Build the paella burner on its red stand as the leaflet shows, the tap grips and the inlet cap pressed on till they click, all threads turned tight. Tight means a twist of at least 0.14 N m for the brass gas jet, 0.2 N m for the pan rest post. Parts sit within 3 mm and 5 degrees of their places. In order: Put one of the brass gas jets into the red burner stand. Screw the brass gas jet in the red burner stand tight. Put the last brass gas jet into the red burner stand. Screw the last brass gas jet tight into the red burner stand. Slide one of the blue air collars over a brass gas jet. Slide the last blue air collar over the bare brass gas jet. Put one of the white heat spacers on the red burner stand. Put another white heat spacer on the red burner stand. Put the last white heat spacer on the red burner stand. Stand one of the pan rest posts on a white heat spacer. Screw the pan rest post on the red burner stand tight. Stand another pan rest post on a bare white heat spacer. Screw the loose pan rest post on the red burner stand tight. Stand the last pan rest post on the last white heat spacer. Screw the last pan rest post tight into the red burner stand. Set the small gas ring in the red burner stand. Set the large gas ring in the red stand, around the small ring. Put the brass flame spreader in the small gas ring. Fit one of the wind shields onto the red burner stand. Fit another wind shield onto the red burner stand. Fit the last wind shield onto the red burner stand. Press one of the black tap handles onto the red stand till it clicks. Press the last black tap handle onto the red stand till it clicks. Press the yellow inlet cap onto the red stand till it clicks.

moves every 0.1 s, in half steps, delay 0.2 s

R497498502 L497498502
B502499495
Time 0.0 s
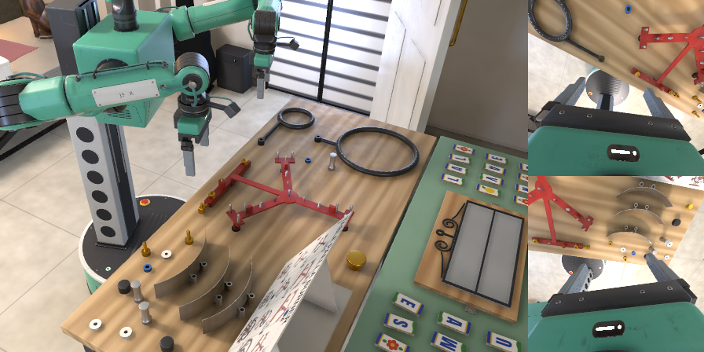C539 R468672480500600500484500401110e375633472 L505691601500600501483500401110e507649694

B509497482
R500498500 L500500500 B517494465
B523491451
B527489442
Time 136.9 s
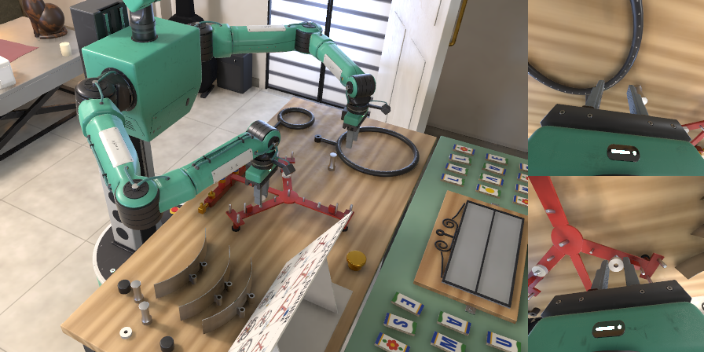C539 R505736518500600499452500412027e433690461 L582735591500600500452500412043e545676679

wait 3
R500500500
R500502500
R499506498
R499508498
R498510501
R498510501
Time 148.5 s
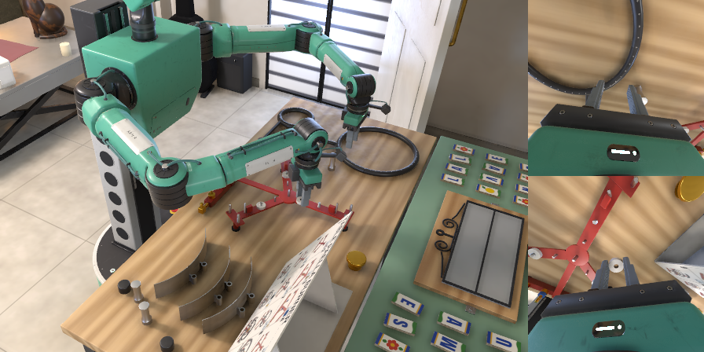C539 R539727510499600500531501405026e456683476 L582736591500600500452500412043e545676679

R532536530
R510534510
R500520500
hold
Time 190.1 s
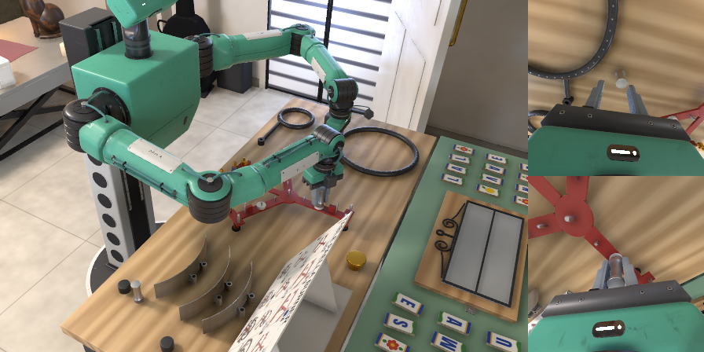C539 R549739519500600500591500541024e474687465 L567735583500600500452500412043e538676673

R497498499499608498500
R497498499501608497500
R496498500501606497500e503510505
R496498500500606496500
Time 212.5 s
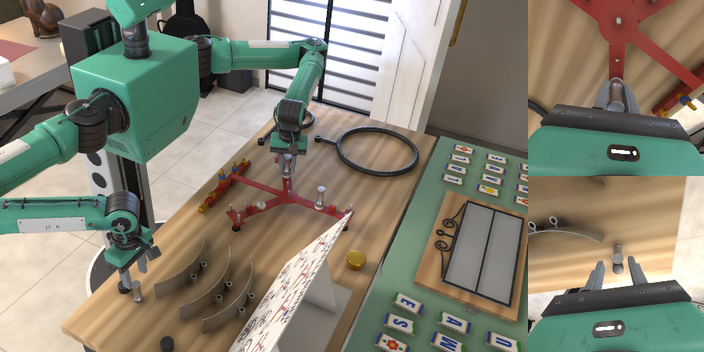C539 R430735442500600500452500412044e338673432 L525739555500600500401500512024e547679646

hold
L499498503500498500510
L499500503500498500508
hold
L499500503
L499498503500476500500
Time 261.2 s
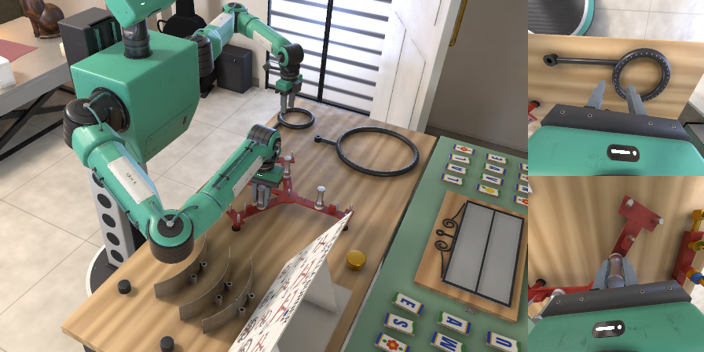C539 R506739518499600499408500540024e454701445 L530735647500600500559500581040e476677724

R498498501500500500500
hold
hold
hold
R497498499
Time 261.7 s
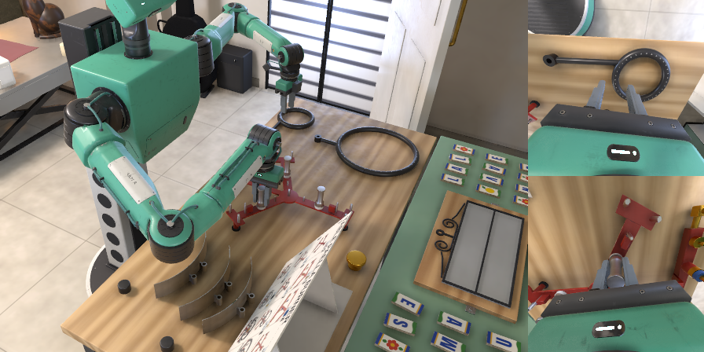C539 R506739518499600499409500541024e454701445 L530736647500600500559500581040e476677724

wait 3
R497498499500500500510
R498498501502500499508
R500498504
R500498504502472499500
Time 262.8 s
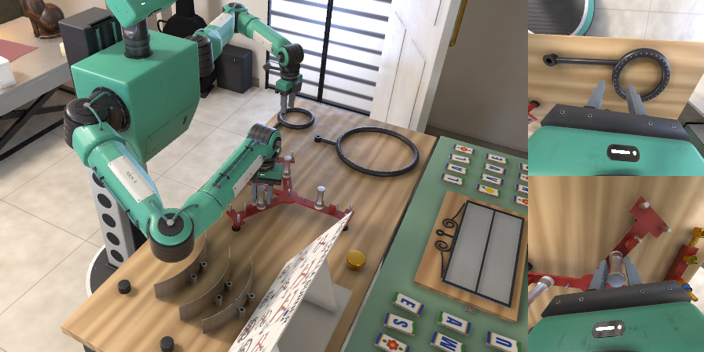C539 R506738519500600500400500506032e454700445 L530736647500600500559500581040e476677724

R497498499501394502500e502478495
R496498497499394503500
R497498499499394503500
R498498501501394502500
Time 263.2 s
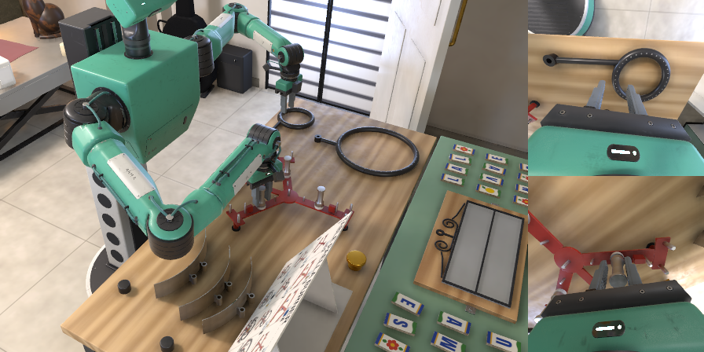C539 R506738518500600499428500431032e454696444 L530736647500600500559500581040e476677724

R497500499501394502500
R499500498500394500500
R499498498500394500500e502482499
R497498499499394503500
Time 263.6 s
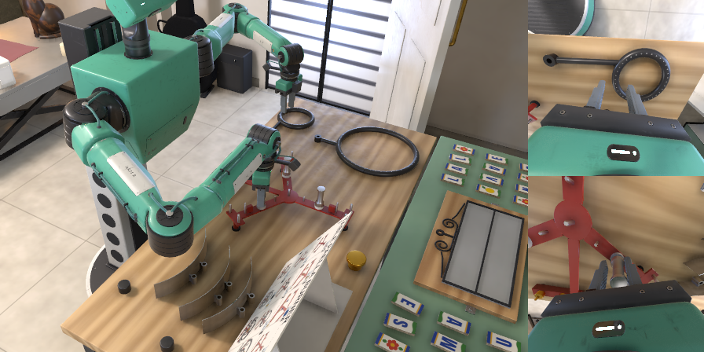C539 R506739518500600500511500401032e454693443 L530736647500600500559500581040e476677724

R497498499499394503500
R497498499501394502500
R497498499500394500500
R497498499498394501500
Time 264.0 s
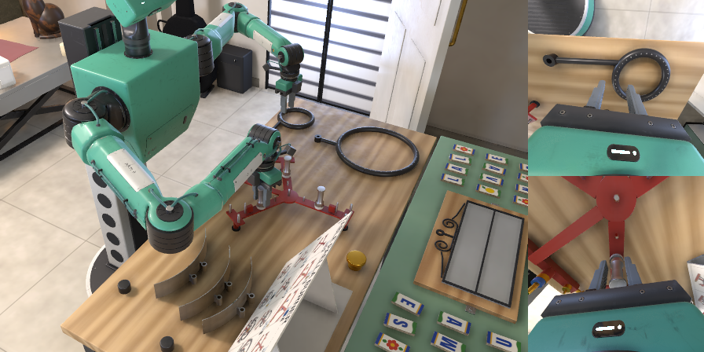C539 R506738518500600500574500432032e454690443 L530736647500600500559500581040e476677724

R497498499499394503500e504482500
R497498499501392502500
R497498499501394502500
R496498497500394500500
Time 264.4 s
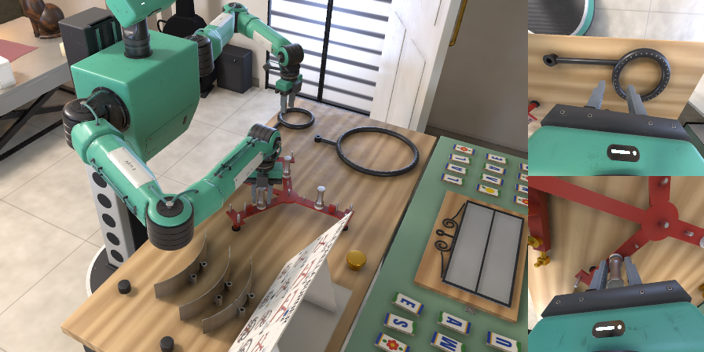C539 R506738518500600500598500518032e455687442 L530736647500600500559500581040e476677724

R497498499500394500500
R497498499499394503500
R497500499499394503500e502486499
R497500499501394502500
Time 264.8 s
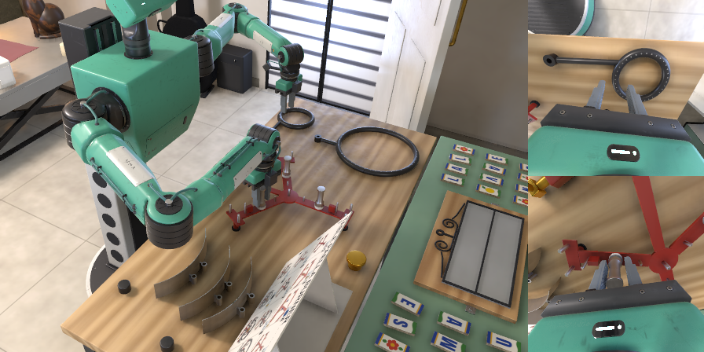C539 R506738518500600500562500578032e454685442 L530735647500600500559500581040e476677724

R497498499501394502500
R499498498500410500500
R499498498500436500500
R497498499500464500500
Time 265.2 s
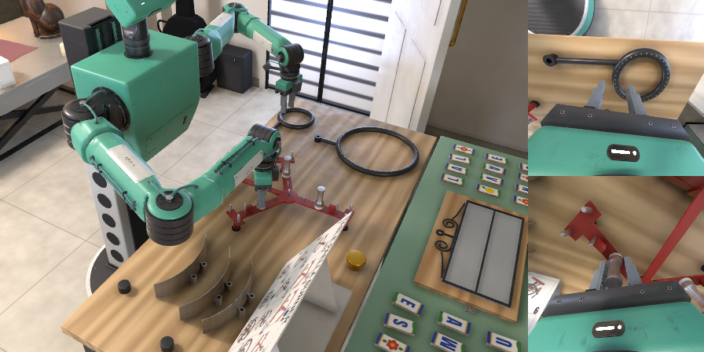C539 R506738518500600500487500599032e455683442 L530736647500600500559500581040e476677724

R497498499500486500500
hold
R497498499500500500485
hold
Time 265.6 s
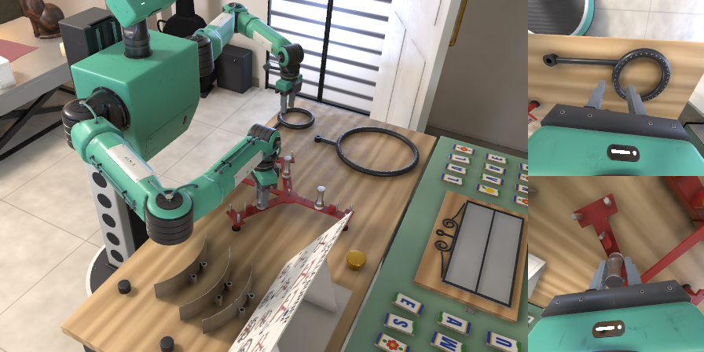C539 R506738518500600499464501593032e455683442 L530736647500600500559500581040e476677724

hold
hold
hold
R496500502499528498500
R496500502499572498490e500504500
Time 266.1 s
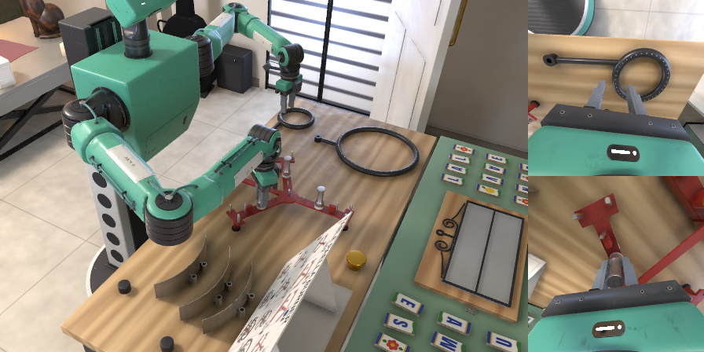C539 R506738518500600500464500593024e455683442 L530736647500600500559500581040e476677724

R496500502499598498500
R496500502498606496500
R496500502498608496500e504504503
R497500504498608496500
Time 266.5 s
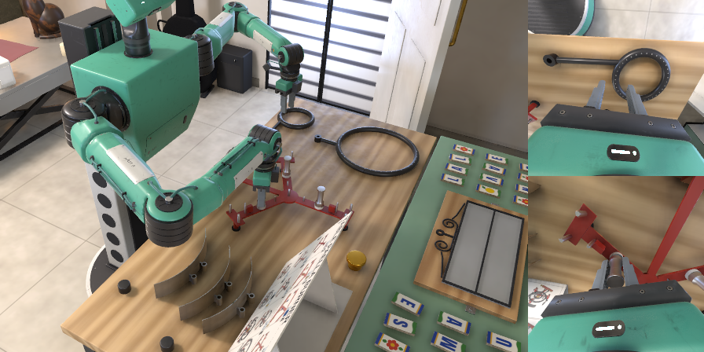C539 R506738518499600500519500598024e454684442 L530736647500600500559500581040e476676724

R497500504498606496500
R497500504499606498500
R497500504499608498500
R498500505499608498500
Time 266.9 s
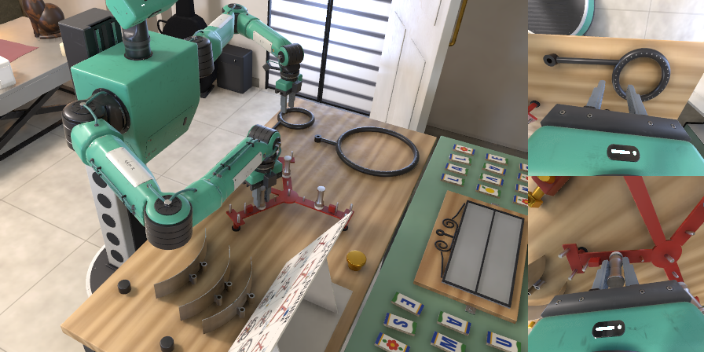C539 R506738517500600500589500545024e454686441 L530735647500600500559500581040e476678724

R498500505501606497500e503508505
R498500505503606496500
R498500505503608496500
R500500504501608497500
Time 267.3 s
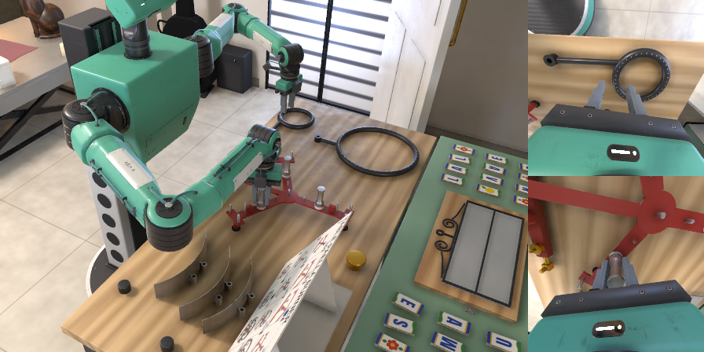C539 R506738517499600499597500475024e454687442 L530735647500600500559500581040e476678724

R501500506500606496500
R501500506500606496500e501508502
R501500506500608496500
R500500504499608494500
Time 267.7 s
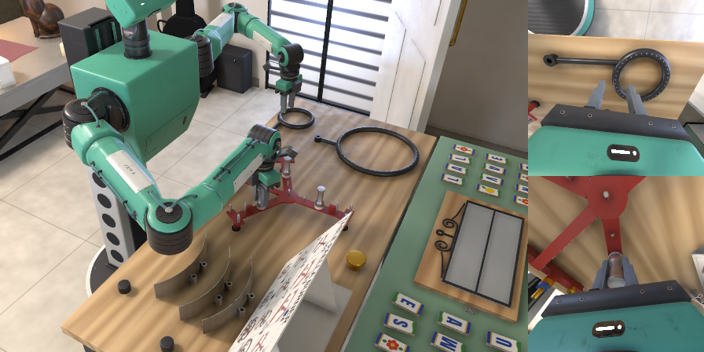C539 R505738518498600499549500413024e454691442 L530735647500600500559500581040e476677724

R502498504499606494500
R502498504499606494500
R502498504497608495500e503512505
R502498504497608495500
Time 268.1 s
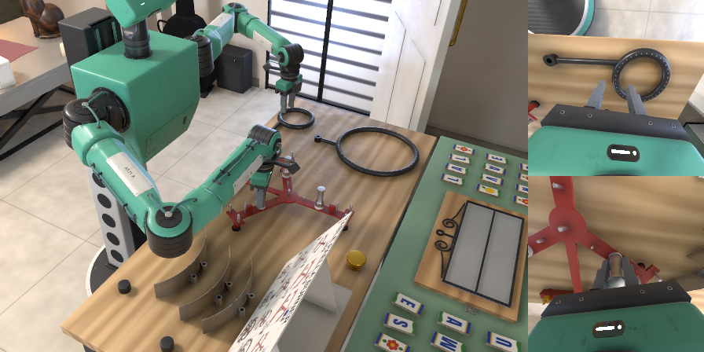C539 R505738518498600501470500404024e454694443 L530736647500600500559500581040e476677724

R502498504498606496500
R501498502498606496500
R501498502498608496500e505510509
R499498503499608498500
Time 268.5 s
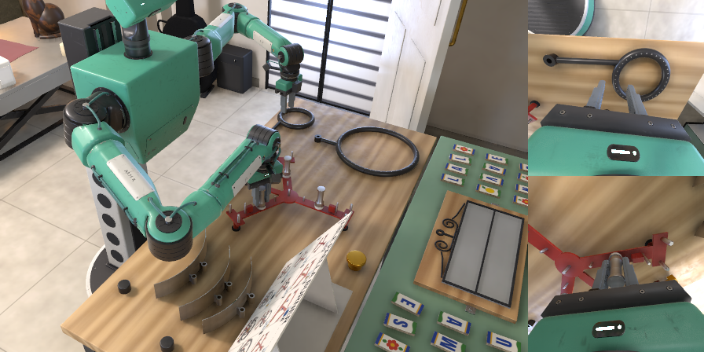C539 R506739518499600500410500456024e453697443 L530735647500600500559500581040e476677724

R499498503501588497500
R499498503501562497500
R499498503501536497500
R499498503501516497500
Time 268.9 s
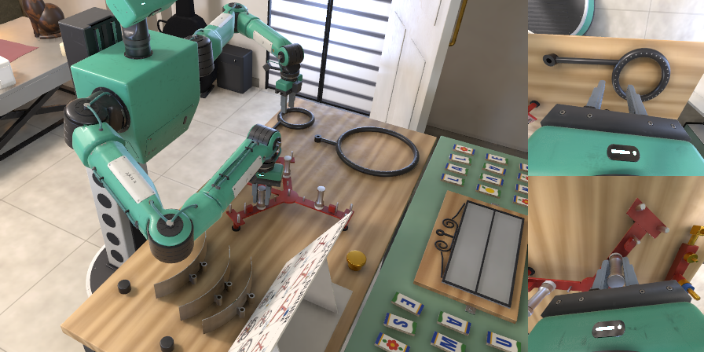C539 R506739518499600499403499525024e454700445 L530736647500600500559500581040e476677724

R499498503501504497500
hold
R497498499500500500500
hold
hold
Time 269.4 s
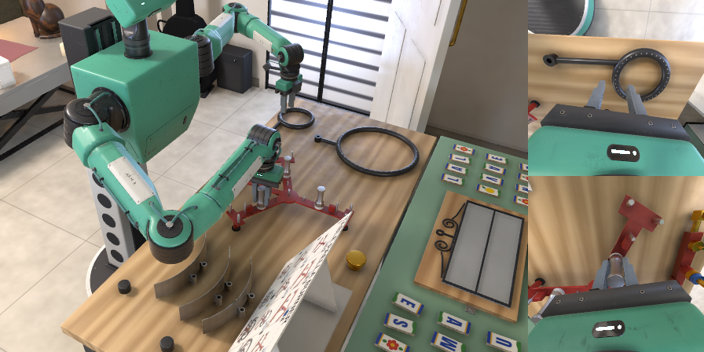C539 R506739518499600499407500536024e453701445 L530736647500600500559500581040e476677724

hold
hold
R497498499500500500510
R497498499500500500508
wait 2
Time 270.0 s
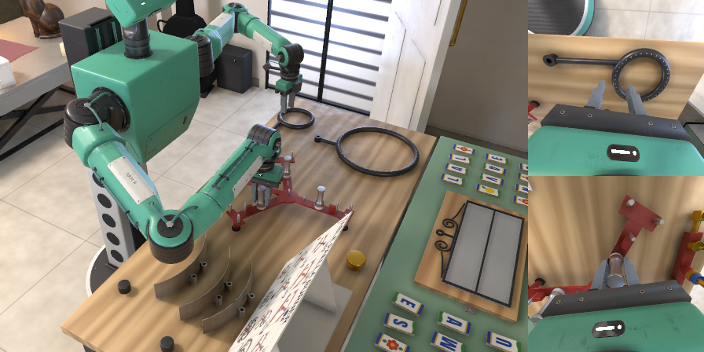C539 R506739518499600499407499536034e453701445 L530736647500600500559500581040e476677724

R498500501502480499500
R499500503502436499500
R498498501500404500500
R497498499500394500500
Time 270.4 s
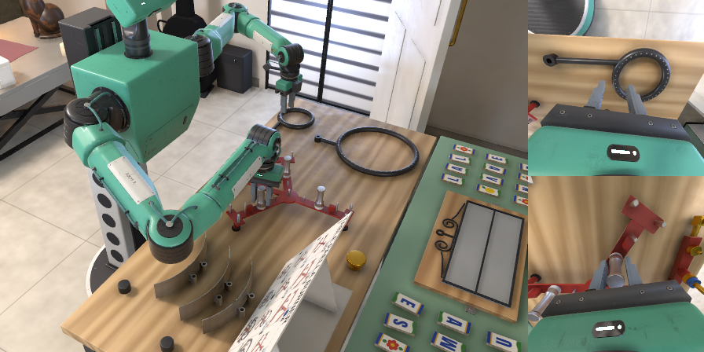C539 R506739518500600500403500523032e453701445 L530736647500600500559500581040e476677724

R497500499501394502500
R497500499499396503500e502480495
R499498498498394501500
R497498499501394502500
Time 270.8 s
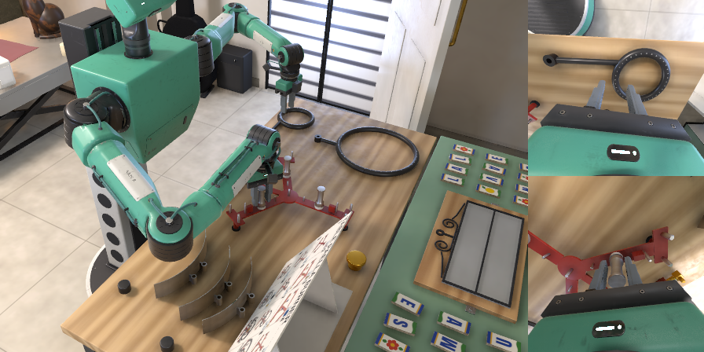C539 R506739518500600500422500438032e454697444 L530735647500600500559500581040e476677724

R497498499501394502500
R497498499498394501500
R497498499498392501500
R497498499501392502500e504478498
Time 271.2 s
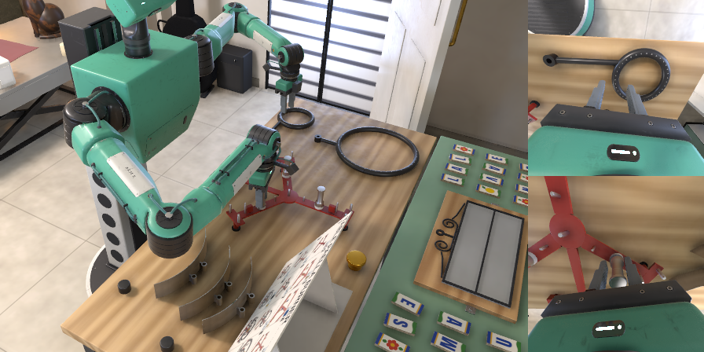C539 R506739518500600499491499400032e454694443 L530736647500600500559500581040e476677724

R497498499501394502500
R497498499499394503500
R497498499499394503500
R499498498501394502500
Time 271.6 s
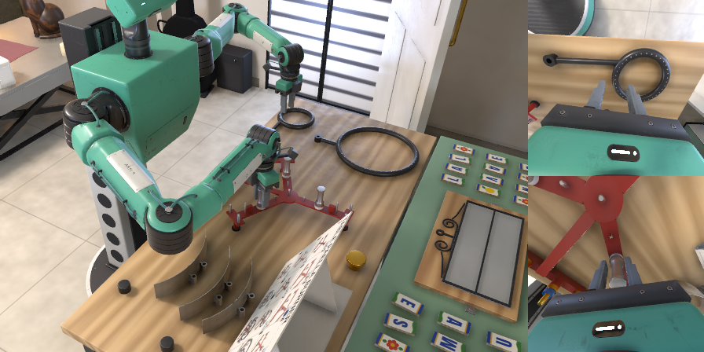C539 R506739518500600500559500419032e454690442 L530736647500600500559500581040e476677724

R497500499500394500500
R496500497500394500500
R497498499499394503500e501486497
R497498499499394503500
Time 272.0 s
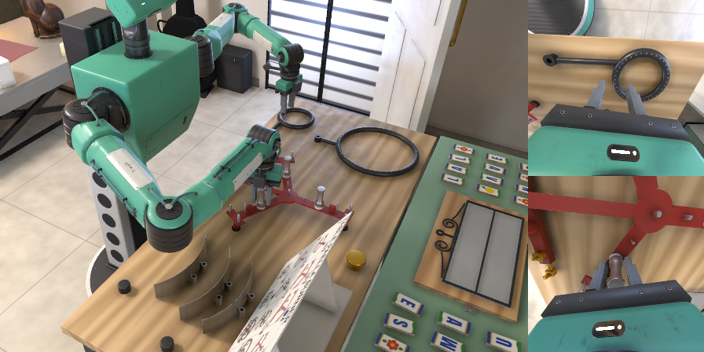C539 R506739518500600500599500488032e454689442 L530736647500600500559500581040e476677724

R497498499500392500500
R497498499501394502500
R497498499501394502500
R499498498500394500500e503484501
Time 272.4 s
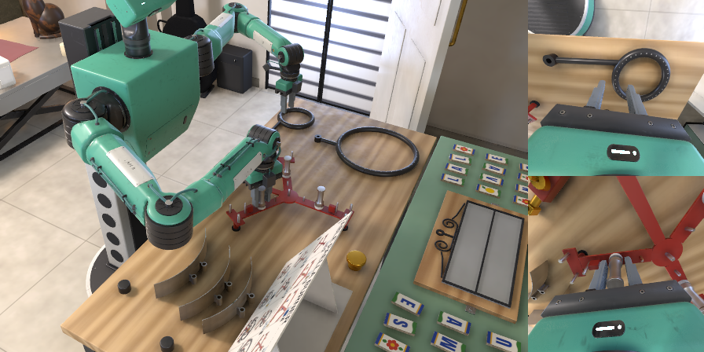C539 R506739518500600500576500565032e454686442 L530736647500600500559500581040e476677724

R499498498500394500500
R497498499499394503500
R496500497499406503500
R497498499500430500500
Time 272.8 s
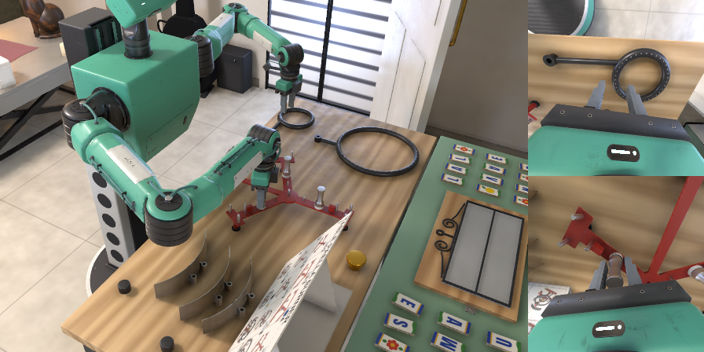C539 R506739518500600500505500600032e454683442 L530736647500600500559500581040e476677724

R497498499500456500500
hold
hold
R497498499502500499500
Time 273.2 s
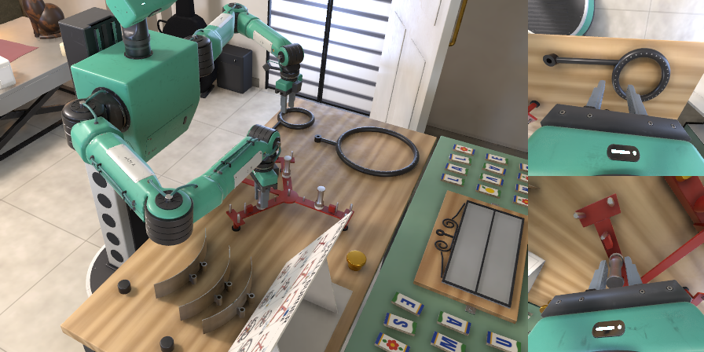C539 R506739518500600499460501591032e455683442 L530736647500600500559500581040e476677724

R497498499502500499485
R497498499500500500500
hold
hold
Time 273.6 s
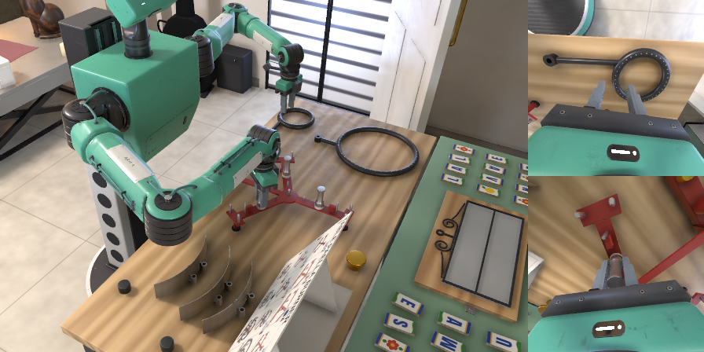C539 R506739518500600500459500591024e454683441 L530736647500600500559500581040e476677724

R497500499499520498500
R497500499499564498490
R497500499499596498500e501502502
R497500499499606498500
R498500501498606496500
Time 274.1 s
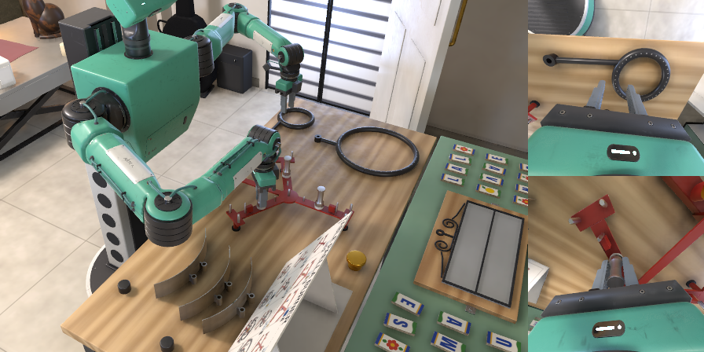C539 R506739518500600500491500600024e454683441 L530736647500600500559500581040e476677724

R498500501498608496500
R498500501498606496500e505506504
R498500501499606498500
R498500501499608498500
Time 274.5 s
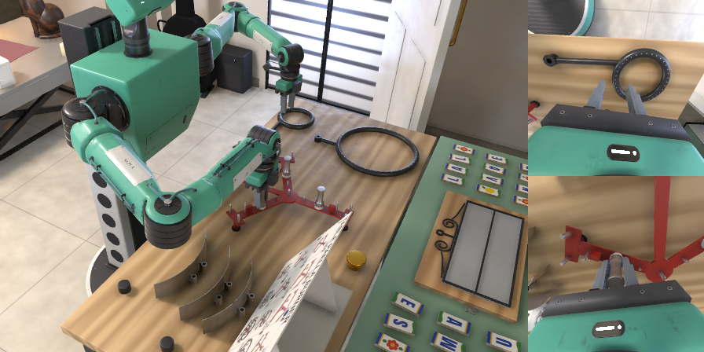C539 R506739518500600501559500581024e454685441 L530736647500600500559500581040e476676724

R498500501499606498500
R498500501499606498500
R498500501501608497500e502506504
R498500501501606497500
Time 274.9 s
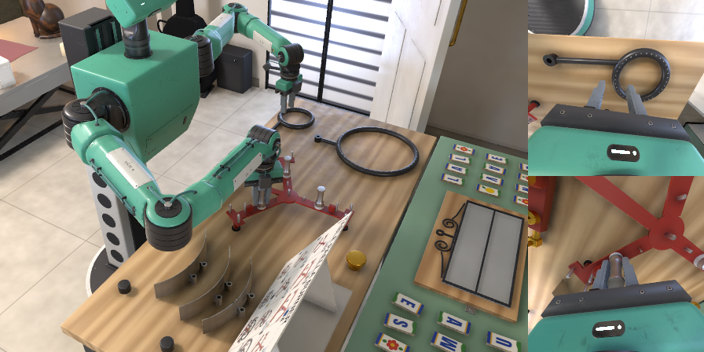C539 R506739518500600500599500513024e454687442 L530735647500600500559500581040e476677724

R498500501500606496500
R498498501500608496500
R498498501500608496500
R498498501500606496500
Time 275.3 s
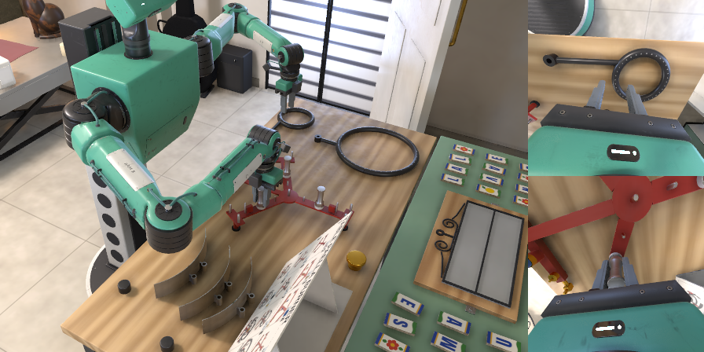C539 R506739518499600500577500436024e454689442 L530736647500600500559500581040e476677724

R498498501498606496500e503508505
R498498501498606496500
R498498501498606496500
R498498501498608496500
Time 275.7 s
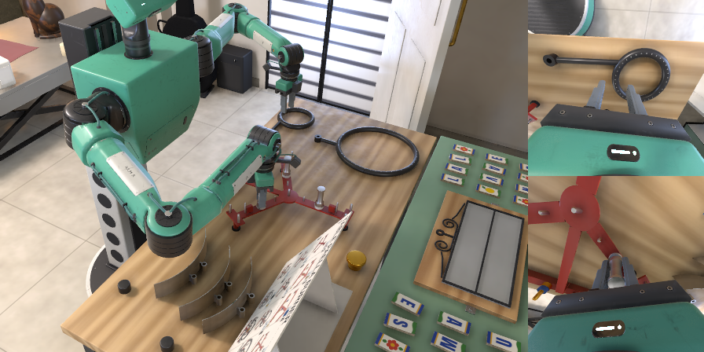C539 R506739518499600501505501400024e454693442 L530735647500600500559500581040e476677724

R498498501498606496500e504510507
R498498501496606497500
R498498501498608496500
R498498501499606498500
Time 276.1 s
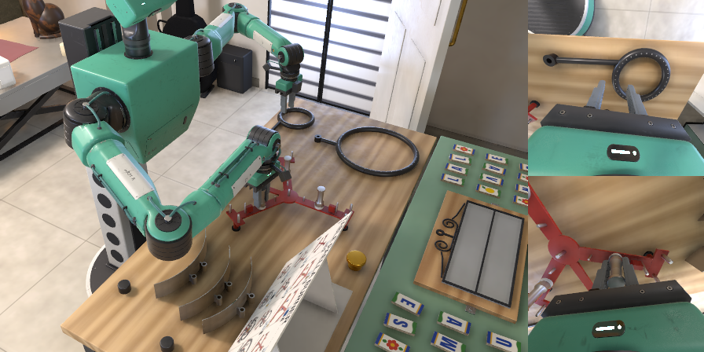C539 R506739518500600501430500428024e453696443 L530736647500600500559500581040e476677724

R498498501499606498500
R498498501501594497500e501512506
R498498501501568497500
R498498501501540497500
